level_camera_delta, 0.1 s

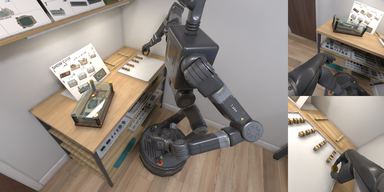R 21 747 1392, -3 100 2, -94 -3 33, 10, tips 15 30 124, 15 65 125, 6 44 64, -10 41 57, -22 41 52. L 90 749 440, 14 66 74, 98 -21 1, 96, tips 15 12 123, 21 -106 124, 4 -106 125, -13 -107 122, -28 -104 102. Base. Camera 804, 0 70 71, 100 -1 0

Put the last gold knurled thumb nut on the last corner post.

R500449499500500500490t501517495i502484495m500501499r500500500l500500500 L500500500500500500500 B500500500
